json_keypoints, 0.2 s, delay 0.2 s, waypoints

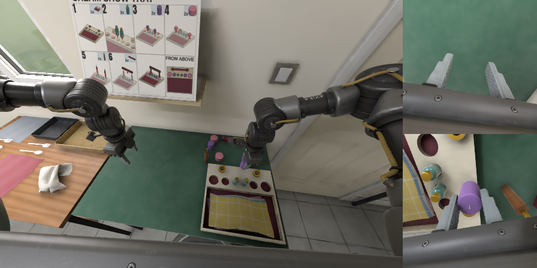R 450 -185 890, 0 0 -100, 100 2 0, 35. L 424 321 952, 0 0 -100, 99 -10 0, 55. Base. Head 3 49. Camera 128 4 1443, 66 3 -75, 5 -100 0
{"right": {"points": [450.2, -185.0, 1009.6, 422.7, -185.4, 889.6, 477.4, -184.2, 889.5]}, "left": {"points": [424.6, 321.2, 1071.8, 461.8, 317.6, 951.7, 387.1, 325.3, 951.8]}, "base": [0.0, 0.0, 0.000], "head": [0.050, 0.849]}

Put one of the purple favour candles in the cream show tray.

{"right": {"points": [412.1, -216.7, 1009.6, 401.5, -216.9, 889.6, 421.6, -216.6, 889.5]}, "left": {"points": [424.5, 321.2, 1071.6, 461.7, 317.6, 951.5, 387.0, 325.3, 951.7]}}
